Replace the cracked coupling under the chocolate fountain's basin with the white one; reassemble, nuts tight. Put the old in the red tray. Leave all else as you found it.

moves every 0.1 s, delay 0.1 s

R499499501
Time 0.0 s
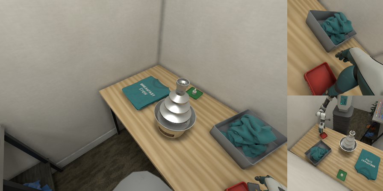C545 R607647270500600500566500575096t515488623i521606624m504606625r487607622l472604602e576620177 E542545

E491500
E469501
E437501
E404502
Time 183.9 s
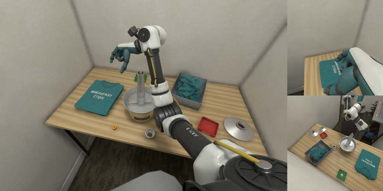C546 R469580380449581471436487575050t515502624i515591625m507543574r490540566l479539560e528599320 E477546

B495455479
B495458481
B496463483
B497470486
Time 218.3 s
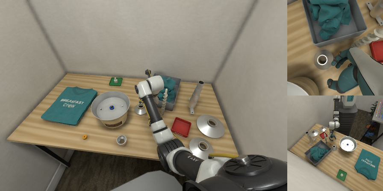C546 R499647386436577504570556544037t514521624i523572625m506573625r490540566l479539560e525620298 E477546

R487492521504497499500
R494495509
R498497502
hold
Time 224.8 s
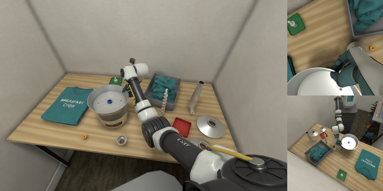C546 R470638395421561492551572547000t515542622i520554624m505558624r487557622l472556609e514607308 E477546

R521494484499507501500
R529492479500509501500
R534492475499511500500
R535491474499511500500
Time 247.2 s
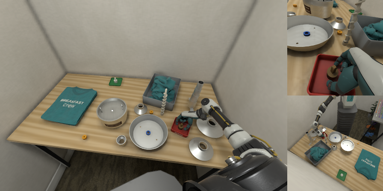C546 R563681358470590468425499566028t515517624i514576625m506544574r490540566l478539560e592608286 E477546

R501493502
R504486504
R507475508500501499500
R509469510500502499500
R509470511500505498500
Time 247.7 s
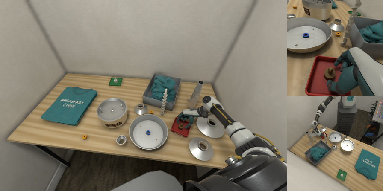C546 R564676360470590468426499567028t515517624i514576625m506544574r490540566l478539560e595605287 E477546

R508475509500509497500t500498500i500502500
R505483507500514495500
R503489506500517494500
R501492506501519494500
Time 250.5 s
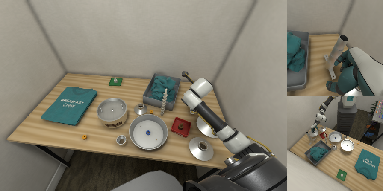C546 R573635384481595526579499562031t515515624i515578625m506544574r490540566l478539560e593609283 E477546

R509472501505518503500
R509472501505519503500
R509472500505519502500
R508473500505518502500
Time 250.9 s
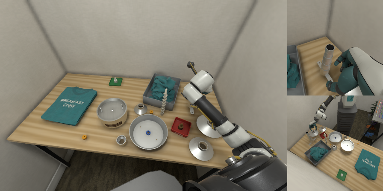C546 R578624385485592537592499539031t515515624i515578625m506544574r490540566l478539560e592608287 E477546

R508475500505516502500
R506481501503512501500
R504487500502509501500
R501493500
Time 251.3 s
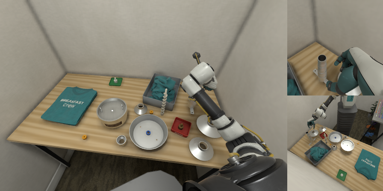C546 R582614386492589546599500517031t515515624i515578625m506544574r490540566l478539560e587608293 E477546

hold
hold
hold
B503502503
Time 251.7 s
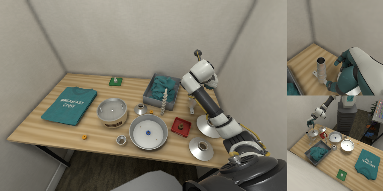C546 R582613386493588546599500514031t515515624i515578625m506544574r490540566l478539560e587608294 E477546

B510509513
B520519527
B530529540
B537536548
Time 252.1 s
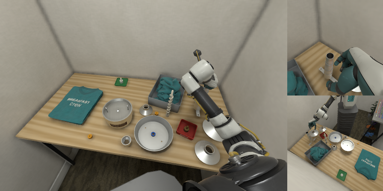C546 R580613387493588547599501514031t515515624i515578625m506544574r490540566l478539560e582609296 E477546

B540539553
B540539553
B536536549
B530530541
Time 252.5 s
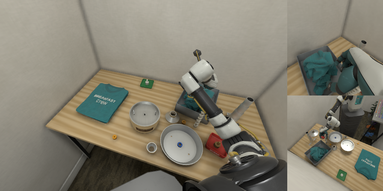C546 R582613385494589546599500514031t515515624i515578625m506544574r490540566l478539560e588608292 E477546

B522521530
B511511516
B505504508
B509505510
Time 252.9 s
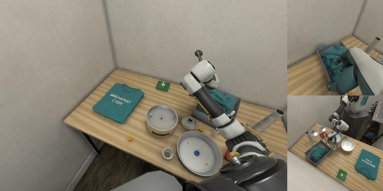C546 R584613385494589546599500514031t515515624i515578625m506544574r490540566l478539560e592607292 E477546

B519510520
B529515531
B537519539
B541522543
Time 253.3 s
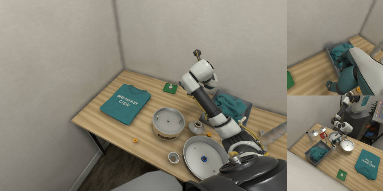C546 R581613387493588547599501514031t515515624i515578625m506544574r490540566l478539560e586608293 E477546

B543524546
B542524545
B538521541
B532517535
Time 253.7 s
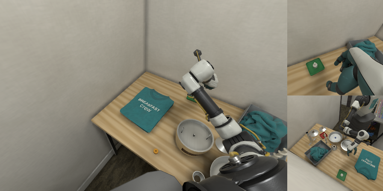C546 R582613386493588546599500514031t515515624i515578625m506544574r490540566l478539560e588608292 E477546

B524513528
B515508517
hold
hold
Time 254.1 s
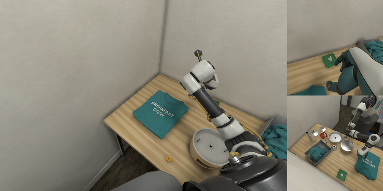C546 R583613385494589546599500514031t515515624i515578625m506544574r490540566l478539560e590607292 E477546

hold
hold
hold
hold
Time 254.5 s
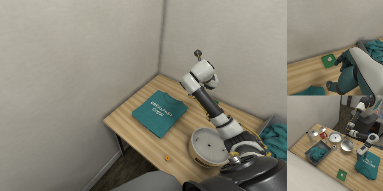C546 R582613386493588546599500514031t515515624i515578625m506544574r490540566l478539560e587607294 E477546

hold
hold
hold
R500499499
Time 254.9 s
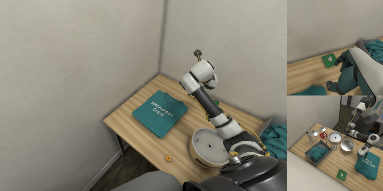C546 R582613386493588546599500514031t515515624i515578625m506544574r490540566l478539560e587608293 E477546

R503505499
R507514500501500499500
R514526501501500497500
R521536503501500496500
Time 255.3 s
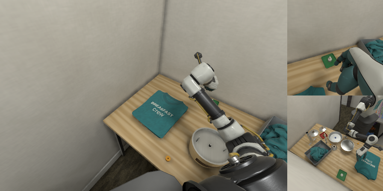C546 R585619386495588547599499514031t515515624i515578625m506544574r490540566l478539560e590608290 E477546

R529538507501501497500
R535533512
R541524519500500500500
R545516523500500502500
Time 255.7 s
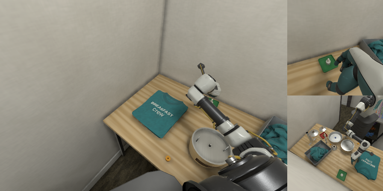C546 R599633391497588547599496514031t515515624i515578625m506544574r490540566l478539560e593606287 E477546

R550509523500500502500
R552505520500500502500
R551503516
R549501513500500501500
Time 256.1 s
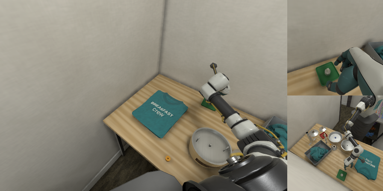C546 R620637400494588547599499514031t515515624i515578625m506544574r490540566l478539560e596600292 E477546

R538500509
R525499506
R511498503
hold
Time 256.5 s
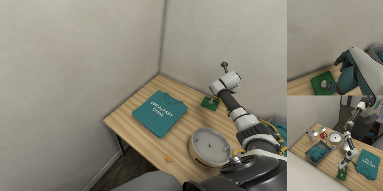C546 R632638403493588546599500514031t515515624i515578625m506544574r490540566l478539560e595598296 E477546

R499498499
hold
hold
R499499499
R499504499e499506502
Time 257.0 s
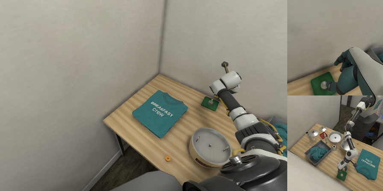C546 R632638403494588546599500514031t515515624i515578625m506544574r490540566l478539560e594598296 E477546

R499512499e500514501
R499522498e500523501
R499527499e499526502
R499526499e498525502
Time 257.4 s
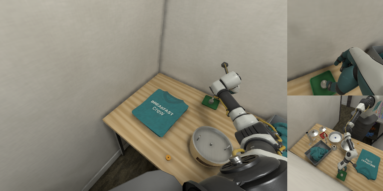C546 R632639403494588546599500514031t515515624i515578625m506544574r490540566l478539560e594599296 E477546

R499520499e500522502
R499518499e501521501
R500520499e501522502
R499522499e501523502
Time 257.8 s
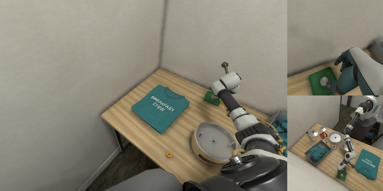C547 R633639401494588546599500514031t515515624i515578625m506544574r490540566l478539560e595599295 E477546

R499521499e502522501
R499519499e503521501
R499517499e504519501
R499512499e506516500
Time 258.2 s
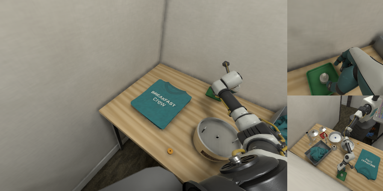C548 R634639399494588546599500514031t515515624i515578625m506544574r490540566l478539560e598598292 E477546

R499505499e505510500
hold
hold
hold
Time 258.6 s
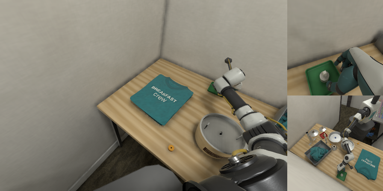C549 R634635398494588547599500514031t515515624i515578625m506544574r490540566l478539560e601594290 E477546

hold
hold
R499504501500502500500
R498510503500504500500
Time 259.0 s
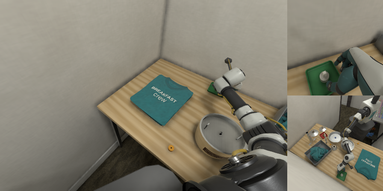C549 R634636398494588547599500514031t515515624i515578625m506544574r490540566l478539560e600594291 E477546

R496517507500505500500
R496521510500505500500
R496522510500504500500
R497519509500503500500t501501500i501499500
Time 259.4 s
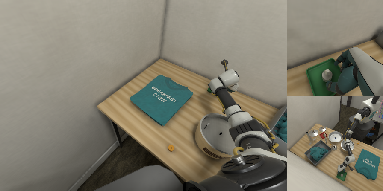C549 R634642401496588547600500508031t515515624i515578625m506544574r490540566l478539560e591600297 E477546

R498513506t501507500i501494500r500500499l501501499
R498508503t500501500i501500500r500501500l501500500
Rt500508499i500492499m500500499r500500499l500500499
Rt500498500i500502500m500500501r500500501l500500501
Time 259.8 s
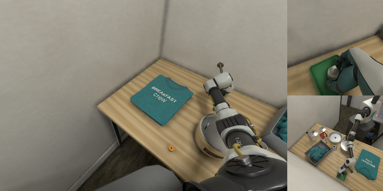C549 R633649404497588547600501505026t515519624i516575625m506544574r490540566l479539559e583601303 E477546

hold
Rt500503501i500496501m500500501
Rt500511500i500489500
Rt500511500
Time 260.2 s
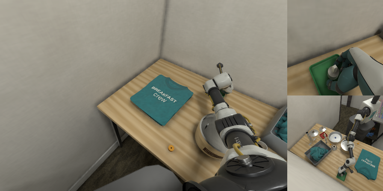C549 R633649404497588547600500505026t515519624i515575625m506544575r490540566l479539560e583601303 E477546

Rt500503499i500497499l500500499
Rt501509498i501490497m500500498r500500498l500500498
Rt501517495i502483494m500500497r500500497l501500497
Rt502520494i503480494m500500497
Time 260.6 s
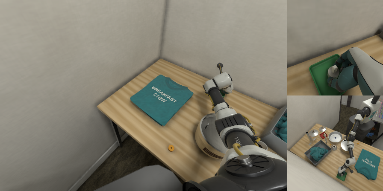C549 R633649404497588547600500505016t515525624i515568625m506544574r490540566l479539559e583601303 E477546

R499496499t502521494m500500497r500500497l501501497
R499492499m500500497r500500497
R499486498m500500497l500500498
R500482498m500500497r500500497l500500498
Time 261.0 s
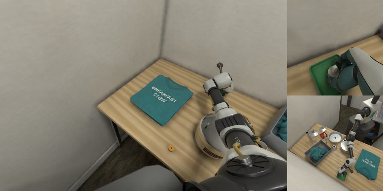C549 R633648404497588547600500505014t515526624i516567625m506544570r490540562l479540556e583601303 E477546

R500477498
R500475498m500500497r500500497l500501498
R499477498
R499483498m500500497r500501498l500501498
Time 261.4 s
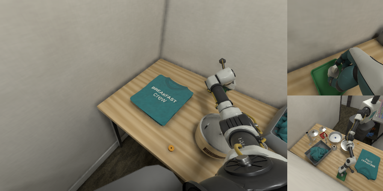C549 R633641404497588547600500505014t515526624i516567625m506544567r490540559l479540554e587599301 E477546

R499490498
hold
Rm500501498r499501499l500501499
hold
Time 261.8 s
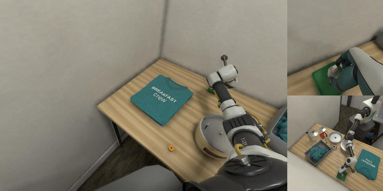C549 R633637404497588547600500505015t515526624i516567625m507545563r490542556l478542551e588598301 E477546

hold
Rr500502499
hold
hold
R500497498
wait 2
R499498498
hold
R499496498
R499490499e498492502
R499482499e497483502
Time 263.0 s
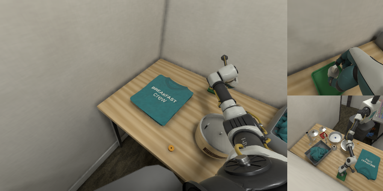C549 R633637404497588547600500505015t515526624i516567625m507545563r490543556l478542551e589598301 E477546

R499473499501500500500e497476502
R499470497e498474501
R499471497e497474502
R499475498e495475503
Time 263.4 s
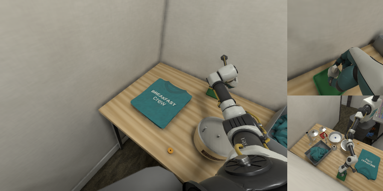C548 R632635407497588547600500505015t515526624i516567625m507545563r490543556l478542551e587596303 E477546

R499477499e495475503
R499477499e495476503
R499476498e496476503
R499476498e497476503
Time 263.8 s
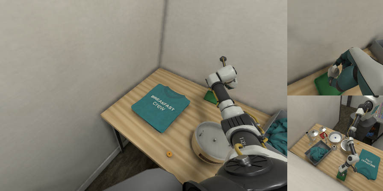C547 R631636408497588547600501505015t515526624i516567625m507545563r490543556l478542551e585598305 E477546

R499477498e497476503
R499478498t503520494e496476503
R499482498e495477503
R499488498e495484503
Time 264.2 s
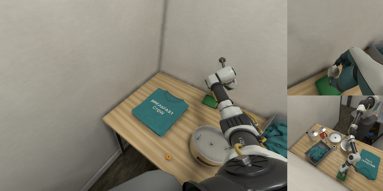C546 R631637409497588547600501505015t515526624i516567625m507545563r490543556l478542551e584598306 E477546

hold
hold
hold
hold
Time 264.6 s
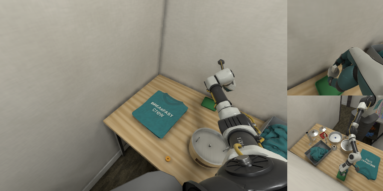C546 R631639409497588547600501505015t516527624i516567625m507545563r490543556l478542551e583599307 E477546

hold
R493496497500497500500
R484496495500494500500
R472496491500490499500
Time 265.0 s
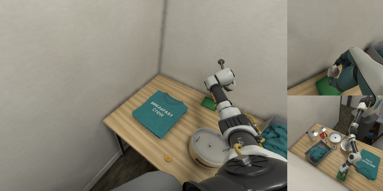C546 R630639409496588547600501506015t516527624i516567625m507545563r490543556l478542551e584599306 E477546

R462497489500486499500
R455497487500482500500
R451497486500481501500
R449497486500480500500
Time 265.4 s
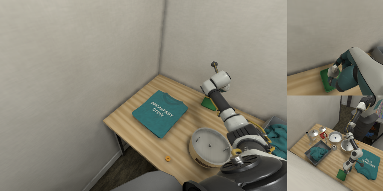C546 R616638406489588546597499524015t516527624i516567625m507545563r490543556l478542551e591602296 E477546

R448497487500480500500
R448497487500480500500
R448497488500480501500
R448497488499480501500
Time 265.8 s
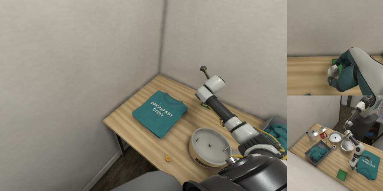C546 R595638400478588541587499549015t516527624i516567625m507545563r490543556l478542551e596603287 E477546

R449497488499481500500
R449497487500481500500
R448497487500480500500
R448496488500480500500
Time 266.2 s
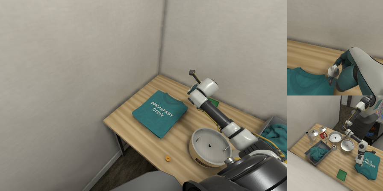C546 R572638394466589532568499573015t516527624i516567625m507545563r490543556l478542551e594608283 E477546

R448497488500481500500
R448497488500481500500
R448497488500480500500
R449497488500480500500
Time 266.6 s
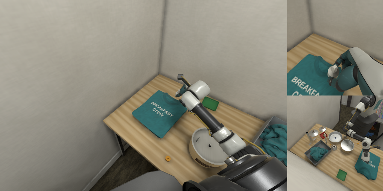C546 R553637390460589523549499587015t516527624i516567625m507545563r490543556l478542551e588613282 E477546

R448497488500480500500
R448497488500481500500
R448497488500481500500
R448497488500481500500
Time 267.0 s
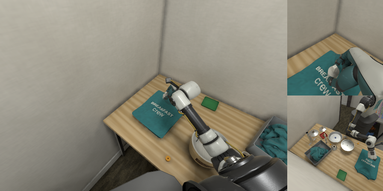C546 R533637384456589512524499597015t516527624i516567625m507545563r490543556l478542551e575621283 E477546

R448497488500481500500
R448497488500480500500
R448497488500480500500
R450497488500482500500
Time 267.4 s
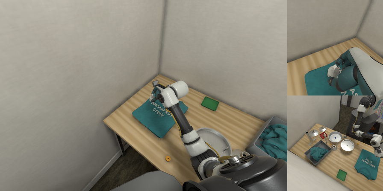C546 R512636379454589499497499600015t516527624i516567625m507545563r490543556l478542551e557627285 E477546

R455497489500484500500
R465497491500487500500
R477498494500491500500
R489498497500496500500
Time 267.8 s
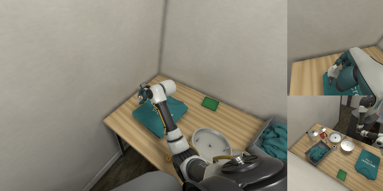C546 R494636375456589489474499597015t516527624i516567625m507545563r490543556l478542551e541628287 E477546

hold
hold
hold
hold
hold
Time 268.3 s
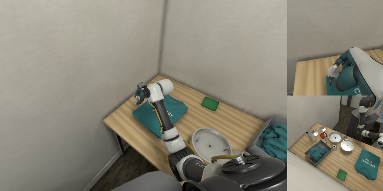C546 R492636374456589487471500596015t516527624i516567625m507545563r490543556l478542551e539628287 E477546

B495498495
B486493486
B476488475
B467485467
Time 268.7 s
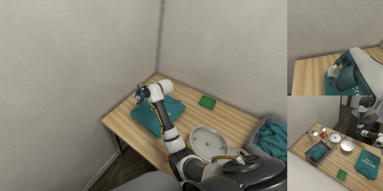C546 R493636373457589487471500596015t516527624i516567625m507545563r490543556l478542551e540628287 E477546

B461482460
B457480457
B456480455
R496499500 B457481457
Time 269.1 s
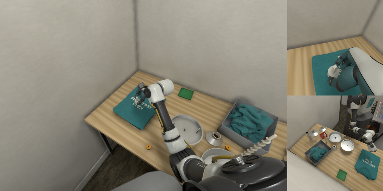C546 R492636374456589487471499596015t516527624i516567625m507545563r490543556l478542551e538628287 E477546

B461483460
B467485466
B475488474
B485493484
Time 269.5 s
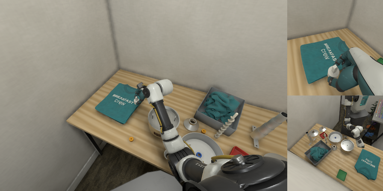C546 R491635374456589487471499596015t516527624i516567625m507545563r490543556l478542551e536628289 E477546

B494497493
B496496494
B491491488
B484485480
